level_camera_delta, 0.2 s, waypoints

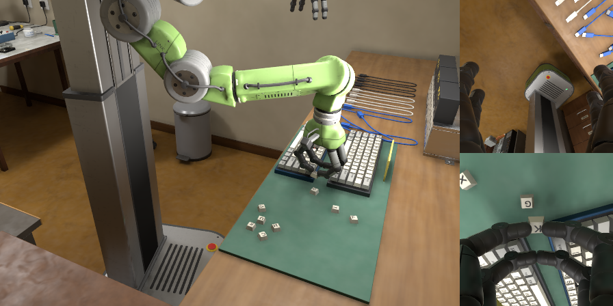R 226 528 776, 3 100 5, -75 -1 66, 9, tips 18 -12 131, 18 13 131, -18 6 130, -18 -6 130. L 276 262 1387, 0 100 0, 39 0 -92, 126, tips 18 74 147, 18 -74 147, -18 -74 147, -18 74 147. Base. Camera 1378, 0 52 85, 100 0 0

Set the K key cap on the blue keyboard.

R502498518500519500491t500503498i500495497m500495498r500504498 L500500500 B500500500
